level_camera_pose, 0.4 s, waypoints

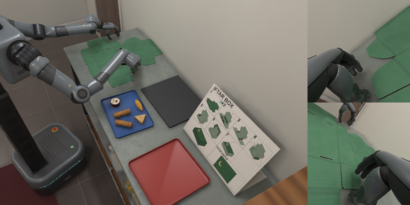R -125 1099 1342, 1 98 21, 6 -21 98, 44, tips 17 16 123, 26 77 125, 6 77 125, -15 77 121. L -293 1101 1712, 20 97 12, -83 23 -50, 44, tips 17 -16 123, 26 -77 125, 6 -77 125, -15 -77 121. Base. Camera 1128, 0 73 69, 100 0 0
R469775586501598521506479598044t500500500i500500500m500500500r500500500 L427775678520597512417523450044t500500500i500500500m500500500r500500500 B500500500

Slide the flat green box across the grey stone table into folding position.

R469775585501598521506479598044r499501500 L427776678520597512417523450044t500501500r499499500
